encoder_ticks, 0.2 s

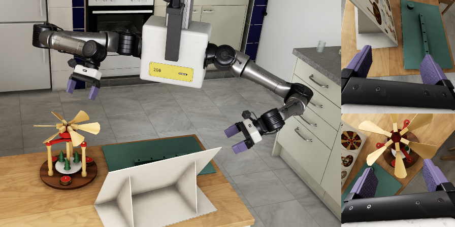R joints 106 60 -92 126 -111 88 78, 503 -282 320, 56 -13 -82, -22 -97 0, 90. L joints 36 72 -35 108 120 -57 129, 485 322 212, 27 -79 -55, -93 -35 4, 94. Torso joints 472. Base. Camera 1898 264 1101, -86 -12 -50, -18 98 9
3254,2731,998,3476,785,3046,2936,90,2454,2869,1649,3282,3413,1403,3515,94,472,0,0,2048

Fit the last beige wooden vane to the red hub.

done
